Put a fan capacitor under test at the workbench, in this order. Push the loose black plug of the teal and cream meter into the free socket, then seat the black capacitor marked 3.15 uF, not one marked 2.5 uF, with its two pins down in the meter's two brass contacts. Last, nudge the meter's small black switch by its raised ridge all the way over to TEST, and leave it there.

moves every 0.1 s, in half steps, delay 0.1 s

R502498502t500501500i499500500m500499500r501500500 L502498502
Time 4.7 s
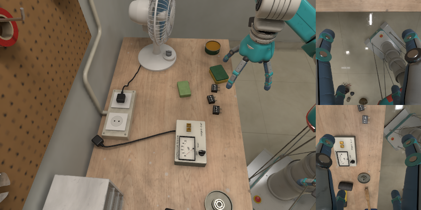C556 R558616354500600500563500423126t500427623i572500623m500572623r428500623e581584420 L594638267500600500436500576126t500573623i573500623m500427623r427500623e654594228

R484504497500486504500t500509500i491500500m500491500r509500500
R455514490499462508500t500512500i488500500m500488500r512500500e487506489
R437522485499444512500t500511500i489500500m500489500r511500500e483508485 L500498500
R428530484501434516500t500508499i490500499m500490499r510500499
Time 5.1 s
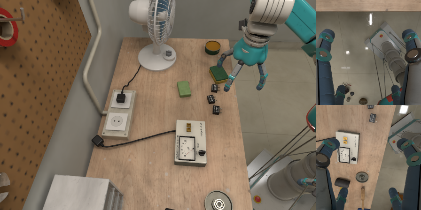C556 R547620352494600499584505446107t500440623i560500624m500560624r440500624e578585418 L594638267500600500436500576126t500573623i573500623m500427623r427500623e654594228

R428532484504428520500t500506500i489500500m500489500r511500500
R433534485506426520500t500505500i489500500m500489500r511500500
R437536487508426519500t500506500i495500500m500495500r505500500
R437538487510428519500t500507500i496500500m500496500r504500500
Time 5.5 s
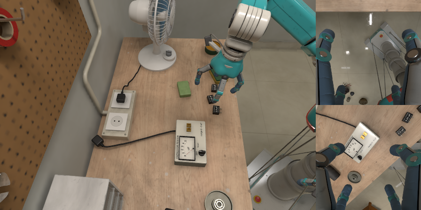C556 R534627349482598498598517491091t500446623i550500623m500550623r450500623e576585415 L594638267500600500436500576126t500573623i573500623m500427623r427500623e654594228

R439538487512428519500t500508500i497500500m500497500r503500500
R441538487516428521500t500501500i490500499m500490499r510500499e489498485
R443538487518430523500t500514498i471500494m500471494r529500494e489496483
R443538487518430523500t500502500i499500500m500499500r501500500
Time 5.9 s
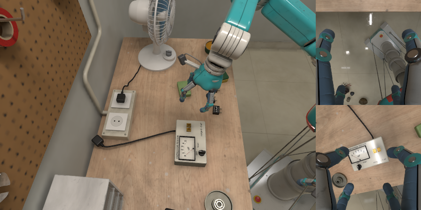C556 R520636346470595496585529544073t500453623i540500622m500540622r460500622e573585411 L594638267500600500436500577126t500573623i573500623m500427623r427500623e654594228

R443542489520430520500i507500501m500507501r493500501
R443542489524432520500
R445542488526434522500
R447542486528434524500t500499500
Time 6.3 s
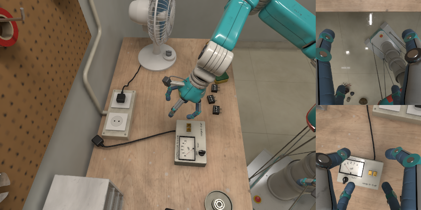C556 R507646344458591494546527584078t500454623i545500623m500545623r455500623e569587407 L594638267500600500436500577126t500573623i573500623m500427623r427500623e654594228

R447544488530434524500e484506475
R447544490532436523500
R449544490534438523500e480520478
R449546490534438523500
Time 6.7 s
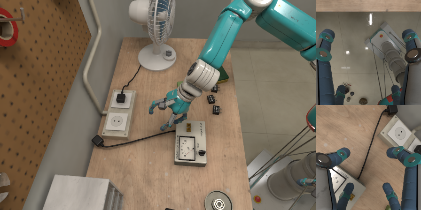C556 R495656341447584492497507600079t500454623i546500623m500546623r454500623e565590401 L594638267500600500436500577126t500573623i573500623m500427623r427500623e654594228

R449548490536440523500
R451550490540442525500
R453552490542442525500
R453554490542444525500e477536468
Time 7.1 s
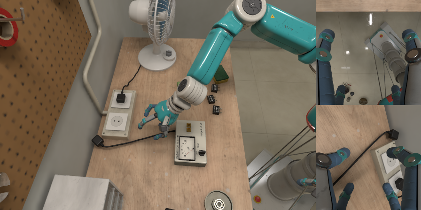C556 R484668339437577490455474586079t500454623i546500623m500546623r454500623e560595394 L594638267500600500436500576126t500573623i573500623m500427623r427500623e654594228

R457554491536454523500
R463556495530464518500
R476538496519478510500
R492514499
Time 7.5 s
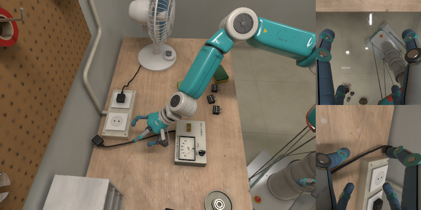C556 R475679337431571488439451562079t500454623i546500623m500546623r454500623e556602387 L594638267500600500436500577126t500573623i573500623m500427623r427500623e654594228

R500500500500498502500 L502496502
hold
R502496502
R496510504
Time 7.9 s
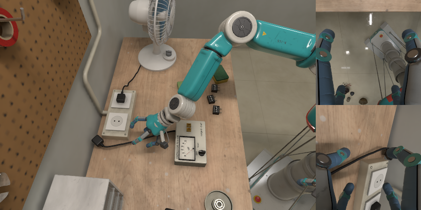C556 R475680337430571488439450561079t500454623i546500623m500546623r454500623e556603387 L594638267500600500436500577126t500573623i573500623m500427623r427500623e654594228

R487534509500502500500
R481550512
R481554508
R483544493500498500500
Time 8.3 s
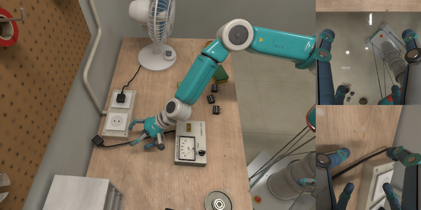C556 R471689339430571488439450561079t500454623i546500623m500546623r454500623e554609384 L594638267500600500436500577126t500573623i573500623m500427623r427500623e654594228

R490526473500494500500
R495510458500494500500
R498502454500494500500
R500498454498492500500
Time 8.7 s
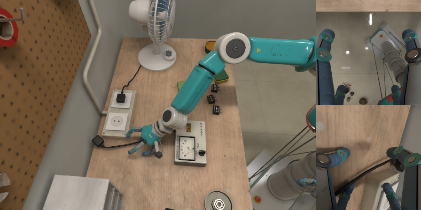C556 R470694329431571485436450558079t500454623i546500623m500546623r453500623e552614376 L594638267500600500436500577126t500573623i573500623m500427623r427500623e654594228

R504496453498490502500
R510496453500490502500
R516496455500488500500e500494472
R522496456500486500500r502500500e498496480
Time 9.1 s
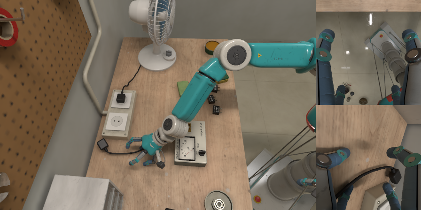C556 R471694320432571480432450554079t500454623i546500623m500546623r451500623e552614371 L594637267500600500436500576126t500573623i573500623m500427623r427500623e654594228

R525496458500486500500r503500500e501498492
R529496461500488500500r504500500e502496494
R531494461500486500500
R533494465498486500500
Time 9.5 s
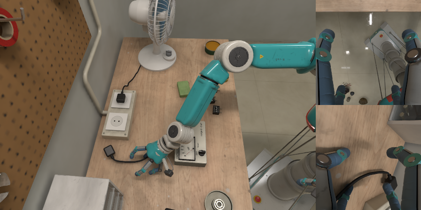C556 R477693311435571473427450546079t500454623i546500623m500546623r452500623e552613369 L594638267500600500436500577126t500573623i573500623m500427623r427500623e654594228

R538498471498486502500r504500500
R540498475500488502500r504500500
R542496474500490500500
R542496478500492500500
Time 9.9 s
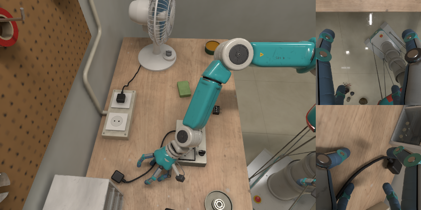C556 R486694305437570467423450539079t500454623i546500623m500546623r455500623e552612371 L594638267500600500436500577126t500573623i573500623m500427623r427500623e654594228

R539496485500494500500
R527498492
R512496497r499500500
Rr498500500
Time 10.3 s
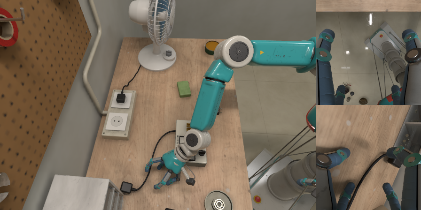C556 R491694302438571465422450537079t500454623i546500623m500546623r456500623e552612372 L594638267500600500436500577126t500573623i573500623m500427623r427500623e654594228

hold
Rr498500500
hold
hold
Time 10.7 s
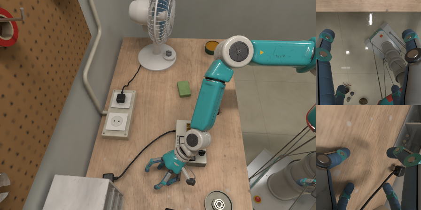C556 R491693302438571466422450537079t500454623i546500623m500546623r454500623e552612372 L594638267500600500436500577126t500573623i573500623m500427623r427500623e654594228

R502494502
hold
hold
R500492504t500501500i499500500m500499500r501500500
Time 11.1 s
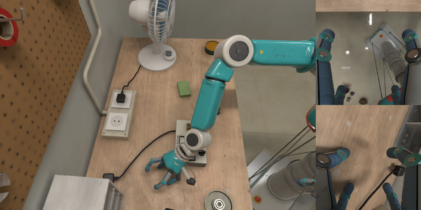C556 R491693302438571466422450537079t500454623i546500623m500546623r454500623e552612372 L594638267500600500436500577126t500573623i573500623m500427623r427500623e654594228

R487470513498494502500t500509500i491500500m500491500r509500500
R472446524495488506500t500512500i488500500m500488500r512500500
R453446538493486509500t500512500i488500500m500488500r512500500e507472532
R438462549493484509500t500512500i488500500m500488500r512500500e504484522
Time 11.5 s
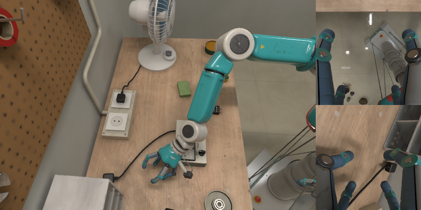C556 R485685307438567459421448533059t500464623i537500624m500537624r463500623e553607377 L594637267500600500436500577126t500573623i573500623m500427623r427500623e654594228

R428480550493482509500t500504499i494500499m500494499r506500499
R426496548493482511500t500516494i477500491m500477491r523500492
R435512535495484510500t500504500i495500500m500495500r505500500
R448522522495488508500t500512496i484500494m500484494r516500494
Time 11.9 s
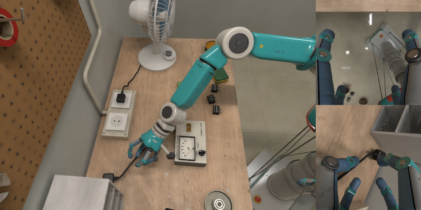C556 R470684317440561448421444526030t500477620i520500620m500520620r479500620e553610377 L594638267500600500436500576126t500573623i573500623m500427623r427500623e654594228

R473516508496492504500t500496503i506500504m500506504r494500504
R492504503
Rr492500504
Rr496500501
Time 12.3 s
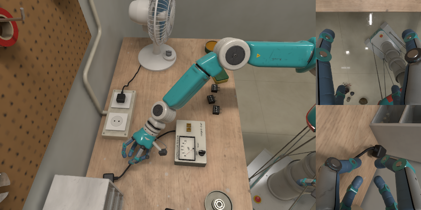C556 R466686318441559445421443523037t500474623i525500623m500525623r475500623e552615375 L594638267500600500436500576126t500573623i573500623m500427623r427500623e654594228

R500500500t500501500i499500500m500499500r501500500
R493512491500502500500t500505499i493500498m500493498r508500498
R487524483t500503500i498500500m500498500r502500500
R487528483t500506498i491500497m500491497r508500497
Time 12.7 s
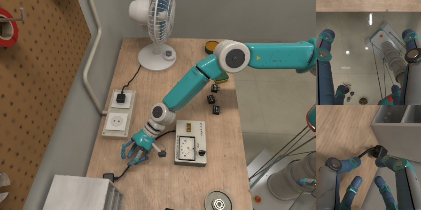C556 R465689316441559445421443524032t500477623i522500622m500522622r478500623e552618371 L594638267500600500436500576126t500573623i573500623m500427623r427500623e654594228

R491528489t500499501i502500501m500502501r498500501
R495522492
R498518496t500497501
R498510498t500499500
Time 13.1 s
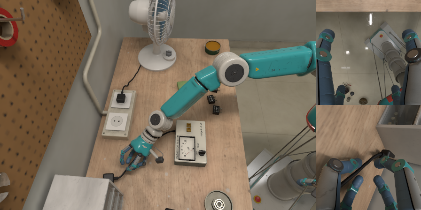C556 R463695313441559445421443524034t500476623i523500623m500523623r477500623e552625366 L594638267500600500436500577126t500573623i573500623m500427623r427500623e654594228

Rr499500500
hold
hold
hold
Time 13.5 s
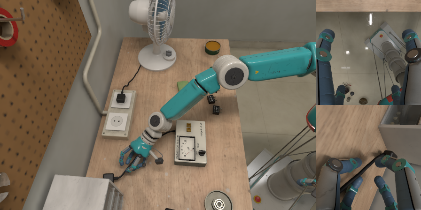C556 R463696313440559445421443524034t500476623i524500623m500524623r476500623e552626365 L594638267500600500436500577126t500573623i573500623m500427623r427500623e654594228

R502496500t500504500i495500500m500495500r505500500
Rt500505500
Rt500505500i494500500m500494500r505500500
Rt500505500i494500500m500494500r506500500
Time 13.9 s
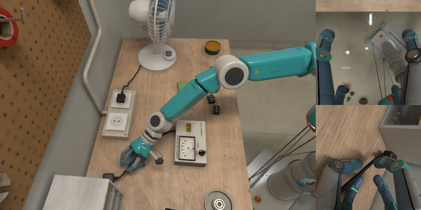C556 R463696313440559446421443524024t500481623i519500623m500519623r481500623e552626365 L594638267500600500436500576126t500573623i573500623m500427623r427500623e654594228

R502498500t500505500i494500500m500494500r506500500
Rt500505500i494500500m500494500r506500500
R502498502t500505500i494500500m500494500r506500500
Rt500505500i494500500m500494500r506500500
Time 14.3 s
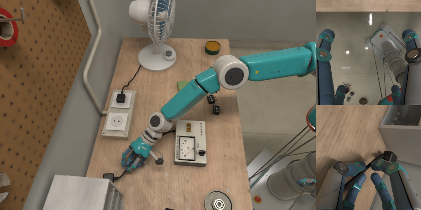C556 R463696313440559445422443524012t500487623i512500624m500512624r487500624e552626365 L594638267500600500436500577126t500573623i573500623m500427623r427500623e654594228

Rt500505500i494500500m500494500r506500500
Rt500506499i493500499m500493499r507500499
Rt500507499i493500499m500493499r508500499
Rt500508498i492500501m500492501r503500498
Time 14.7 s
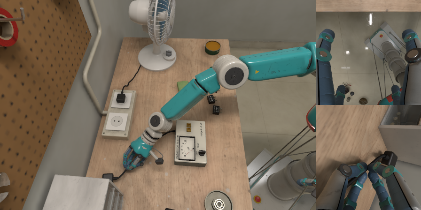C556 R463696313440559445421443524005t500489625i507500624m500507624r489500625e552626366 L594638267500600500436500577126t500573623i573500623m500427623r427500623e654594228

Rt500508498i492500501m500492501
Rt500505497i491500499m500491499r505500497
Rt500510495i487500491m500487491r514500494
R502494500t500515491i480500485m500479485r521500488
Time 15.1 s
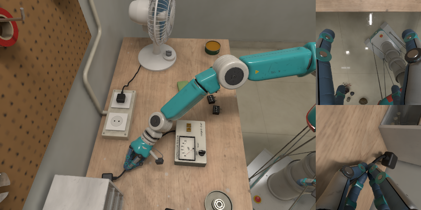C556 R463696313440559445421443524002t500490625i506500627m500505627r489500625e552626366 L594638267500600500436500577126t500573623i573500623m500427623r427500623e654594228

R504480504498502500500t500519489i475500480m500475481r526500484
R509464507498504500500i476500482
R511454511500506500500m500476483r524500485
R513452513500508500500
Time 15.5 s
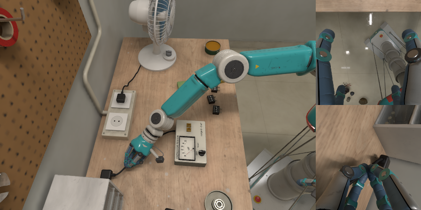C556 R464689315438559447422443527000t500492624i505500625m500505625r491500624e552619370 L594638267500600500436500576126t500573623i573500623m500427623r427500623e654594228

R517450517500512500500i477500484
R520448518500514500500
R520448518500514500500
R520454518500512500500
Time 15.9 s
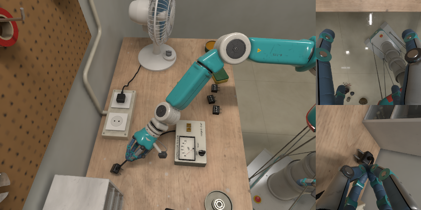C556 R467680318434558453425443534000t500491624i505500625m500505625r491500624e553611380 L594638267500600500436500576126t500573623i573500623m500427623r427500623e654594228

R513470511
R504488506500502500500
hold
hold
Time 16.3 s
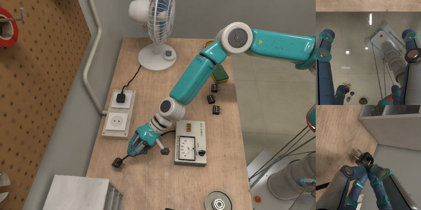C556 R468677319432559455426443536000t500492624i505500625m500505625r491500624e554609383 L594638267500600500436500576126t500573623i573500623m500427623r427500623e654594228

hold
hold
hold
hold
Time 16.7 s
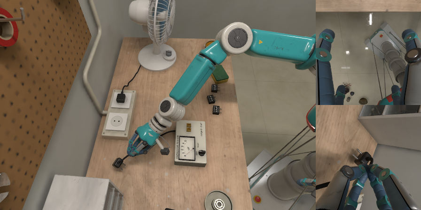C556 R468677319432558455426443536000t500492624i505500625m500505625r491500624e554609383 L594638267500600500436500577126t500573623i573500623m500427623r427500623e654594228

hold
hold
hold
hold
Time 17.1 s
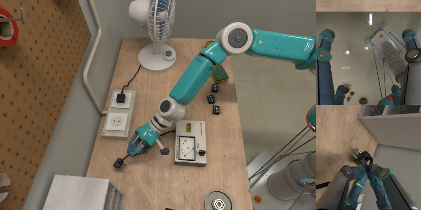C556 R468677319432558455426443536000t500492624i505500625m500505625r491500624e554609383 L594638267500600500436500577126t500573623i573500623m500427623r427500623e654594228

hold
hold
hold
hold
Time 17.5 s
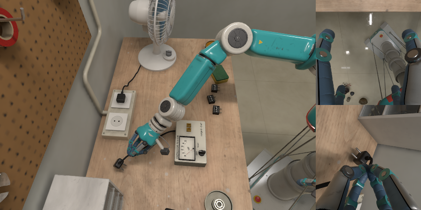C556 R468677319432558455426443536000t500492624i505500625m500505625r491500624e554609383 L594638267500600500436500576126t500573623i573500623m500427623r427500623e654594228

hold
R508474525502514500500
R514450549502530500500
R517440563500538500500
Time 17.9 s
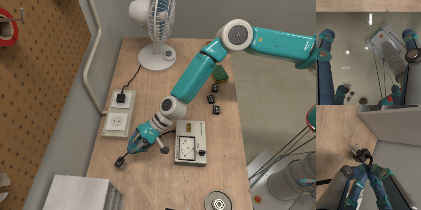C556 R469672324428559463431443544000t500492624i505500625m500505625r491500624e555606388 L594638267500600500436500576126t500573623i573500623m500427623r427500623e654594228

R518446567500540500500
R514458567500540500500
R510470567500542500500
R508480568500542500500
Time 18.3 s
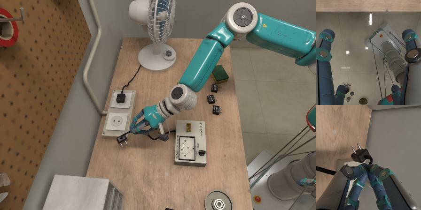C556 R472663339420559487447443563000t500492624i505500625m500505625r491500624e558601396 L594638267500600500436500576126t500573623i573500623m500427623r427500623e654594228

R510486567500542500500
R512492569500542500500
R512494573500542500500
R518500577500542500500e507494511
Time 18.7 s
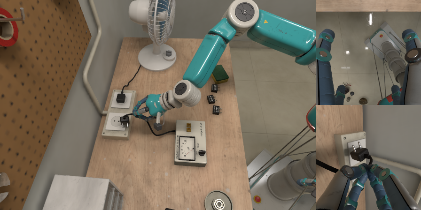C556 R474662357420558515473443577000t500491624i505500625m500505625r491500624e560601399 L594638267500600500436500577126t500573623i573500623m500427623r427500623e654594228

R525506580500540500500e507494513
R531510580500538500500
R533516582500536500500
R531522582500532500500
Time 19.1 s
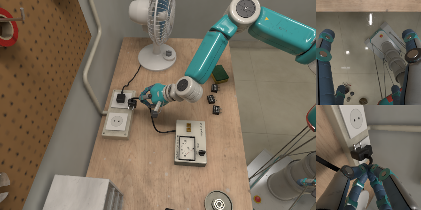C556 R480664373427558535493443582000t500491624i505500625m500505625r491500624e562600404 L594638267500600500436500577126t500573623i573500623m500427623r427500623e654594228

R529528580502528498500
R526534576502524500500
R522538572500520500500
R517534561500516500500
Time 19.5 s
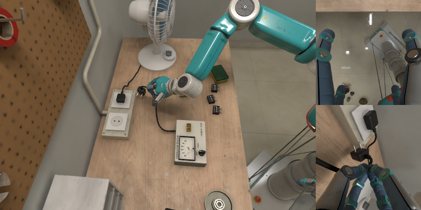C556 R485672390435559548508442581000t500491624i505500625m500505625r491500624e564603409 L594638267500600500436500577126t500573623i573500623m500427623r427500623e654594228

R514526545500512500500
R508512525
R503502510500502500500
hold
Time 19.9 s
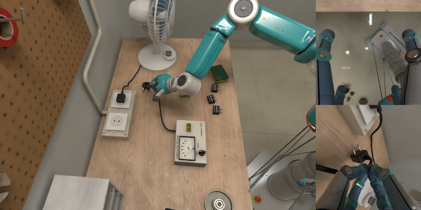C556 R487676396438559552513443581000t500491624i505500625m500505625r491500624e564604410 L594638267500600500436500576126t500573623i573500623m500427623r427500623e654594228

hold
hold
hold
hold
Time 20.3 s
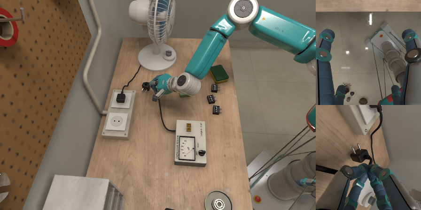C556 R487676396438559552513442581000t500491624i505500625m500505625r491500624e564604410 L594638267500600500436500576126t500573623i573500623m500427623r427500623e654594228

R509504509
R517514517500502502500
R517520517500504502500
R513520511500504500500
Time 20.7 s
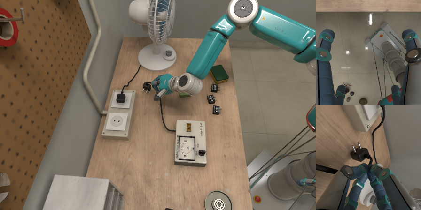C556 R490679399438558553514443581000t500491624i505500625m500505625r491500624e565605411 L594638267500600500436500576126t500573623i573500623m500427623r427500623e654594228

R502518496500504500500
R493514485500506500500
R488514479500506500500
R488516475500506500500
